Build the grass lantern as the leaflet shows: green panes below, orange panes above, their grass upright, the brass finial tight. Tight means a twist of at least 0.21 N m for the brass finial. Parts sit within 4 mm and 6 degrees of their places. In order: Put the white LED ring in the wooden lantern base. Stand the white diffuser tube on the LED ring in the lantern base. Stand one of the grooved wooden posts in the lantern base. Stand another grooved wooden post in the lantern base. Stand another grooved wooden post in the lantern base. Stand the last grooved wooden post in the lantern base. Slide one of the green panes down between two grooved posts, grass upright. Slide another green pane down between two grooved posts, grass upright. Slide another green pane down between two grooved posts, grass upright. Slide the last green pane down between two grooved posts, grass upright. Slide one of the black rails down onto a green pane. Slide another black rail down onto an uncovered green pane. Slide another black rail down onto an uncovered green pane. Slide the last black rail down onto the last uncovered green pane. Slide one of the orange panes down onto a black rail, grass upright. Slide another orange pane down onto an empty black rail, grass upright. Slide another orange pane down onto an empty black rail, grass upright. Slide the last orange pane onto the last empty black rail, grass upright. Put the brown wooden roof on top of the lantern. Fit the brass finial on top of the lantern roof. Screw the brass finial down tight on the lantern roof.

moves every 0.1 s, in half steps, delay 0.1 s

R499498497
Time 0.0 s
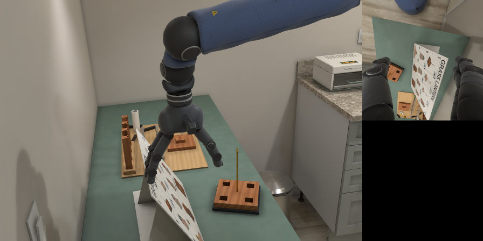C524 R494628462500600499404500473152t500408677i515590678m485590678e603521457

R499496497
R499488497e497492501
R497474497e495480502
R498464495e495470502
R498458495e497464501
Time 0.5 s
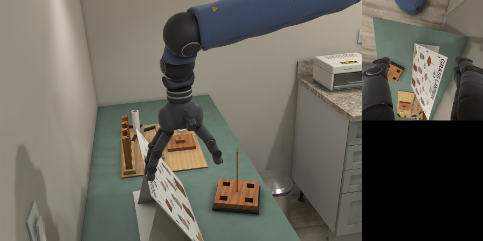C524 R494624462500600499404500473152t500408677i515590678m485590678e603516457

R499448497e498460499
R499448497e498460499
R499456497e497464501
R499464497e495466502
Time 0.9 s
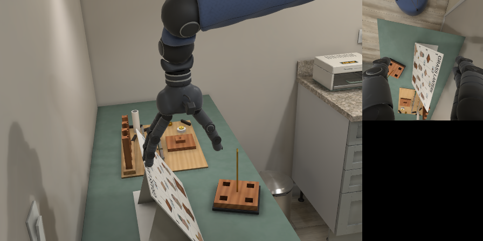C524 R494612462500600499404500473152t500408677i515590678m485590678e603506456

R499462497e495466502
R497458497e497464503
R497456497e497462503
R500456496e497462503
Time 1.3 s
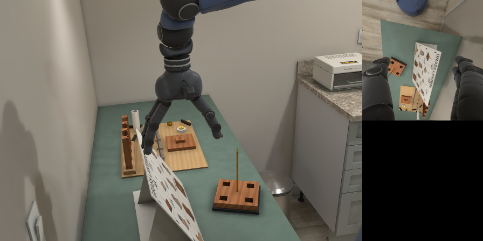C524 R494605462500600499404500473152t500408677i515590678m485590678e603497456

R500458496e497464503
R499458497e495464502
R497460497e495464502
R497458497e496462500
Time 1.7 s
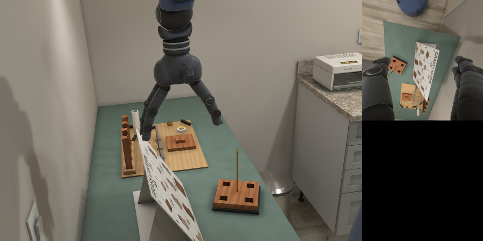C524 R494595462500600499404500473152t500408677i515590678m485590678e603488457

R499458497e497464501
R499460497e497466503
R498460495e497466503
R498460495e497466503
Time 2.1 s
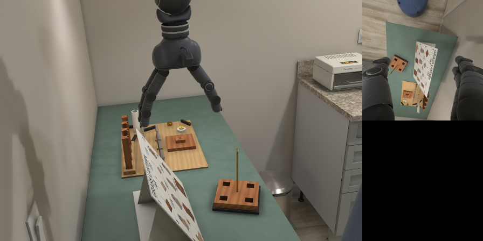C524 R494587462500600499404500473152t500408677i515590678m485590678e603479457

R499466497e496468505
R499476497e495476506
hold
hold
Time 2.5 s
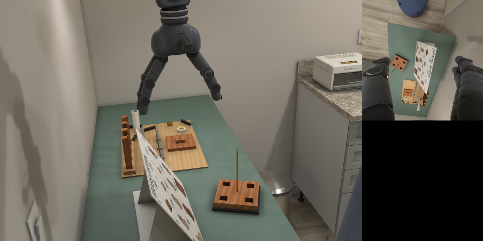C524 R494581462500600499404500473152t500408677i515590678m485590678e603473457

hold
hold
hold
hold
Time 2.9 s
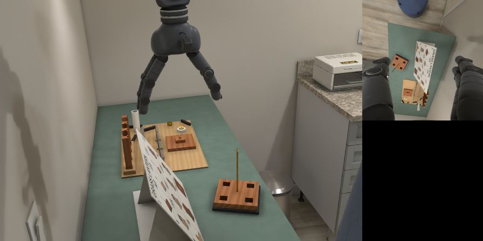C524 R494581462500600499404500473152t500408677i515590678m485590678e603473457

B500499501
B502496503
B503493505
B504490507
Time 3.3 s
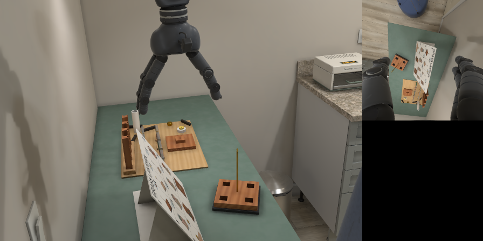C524 R494581462500600499404500472152t500408677i515590678m485590678e603473458

B506486509
B507483512
B508480515
B509477516
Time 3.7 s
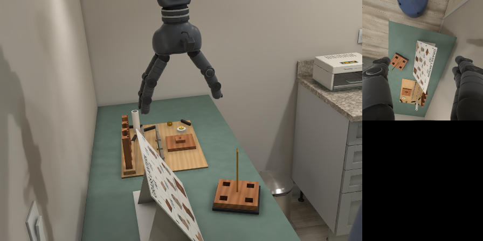C524 R495581463500600499405500468152t500408677i515590678m485590678e604474464

B511475518
B513472521
B513468523
B514466524
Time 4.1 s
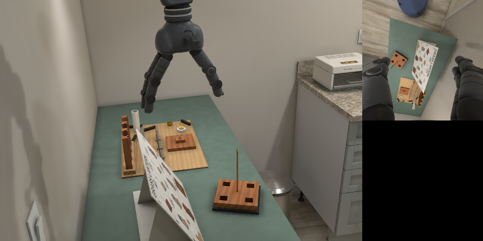C524 R497581466501600499407500462152t500408677i515590678m485590678e606474473

B516463526
B517460528
B518458530
B519456532
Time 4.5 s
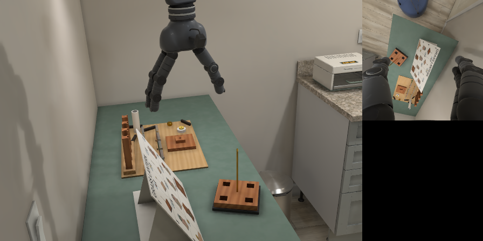C524 R499581469501600499411500455152t500408677i515590678m485590678e607473486

B520454533
B522452535
B523450536
B523448537
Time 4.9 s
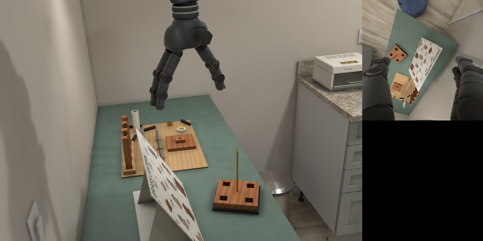C524 R501581474501600499416500445152t500408677i515590678m485590678e606473502

B523446539
B524445540
B526443541
B526442542
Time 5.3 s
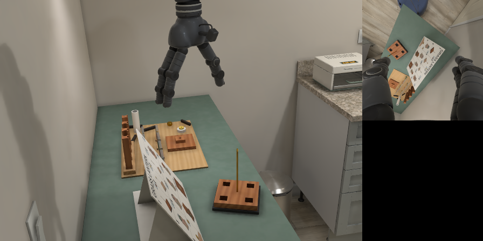C524 R503580479501600499424500435152t500408677i515590678m485590678e604473520

B526441542
B527440543
B528440544
B528439544
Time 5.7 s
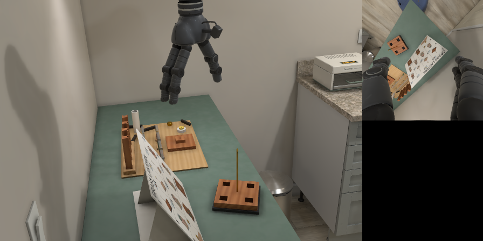C524 R504581486501600499434500424152t500408677i515590678m485590678e598473539

B527438545
B528438545
B528438545
B528438545
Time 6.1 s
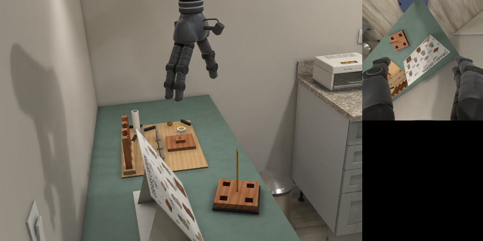C524 R504581492501600499446500416152t500408677i515590678m485590678e590473558

B528438545
B528438544
B527439544
B527440544
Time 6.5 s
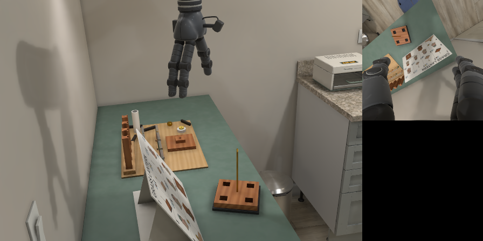C524 R503581498501600500456500410152t500408677i515590678m485590678e579473576

B527440543
B526441542
B525443541
B525444540
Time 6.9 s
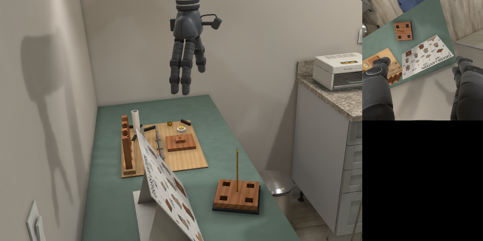C524 R502581504501600500469500405152t500408677i515590678m485590678e567473591

B525445540
B524447539
B523449537
B522450535
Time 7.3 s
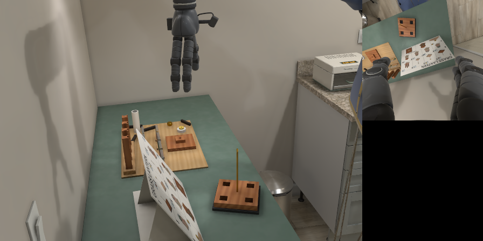C524 R500581509501600500480500402152t500408677i515590678m485590678e554473603

B521452534
B520455533
B519457531
B517459529
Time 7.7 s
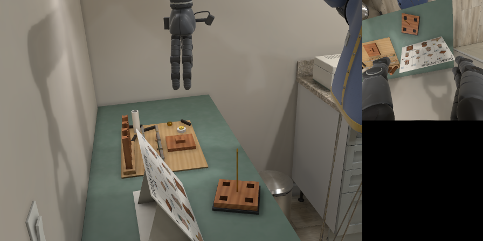C524 R497581513501600500490500400152t500408677i515590678m485590678e541473613

B516461528
B516464526
B515467524
B513470522
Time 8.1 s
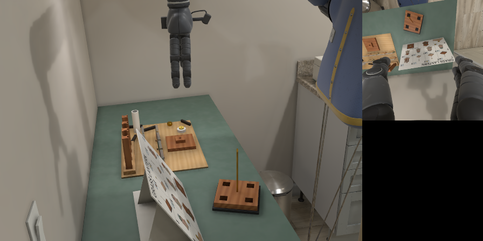C524 R495581516501600500499500400152t500408677i515590678m485590678e531473619

B511472520
B510475518
B510478515
B508481513
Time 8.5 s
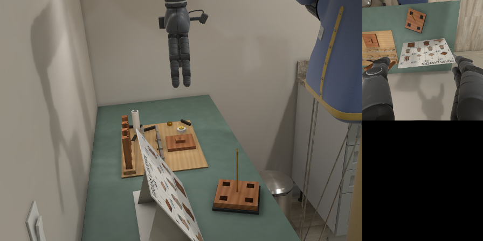C524 R494581519501600500504500400152t500408677i515590678m485590678e524473623

B506485511
B505488509
B504491507
B503494504
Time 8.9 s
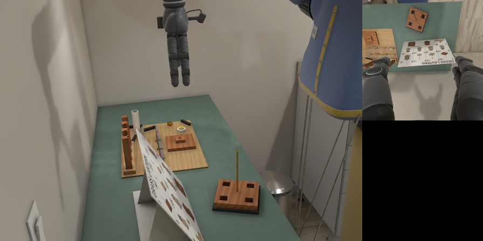C524 R493581519501600500507500400152t500408677i515590678m485590678e520473624

B501497502
hold
hold
hold
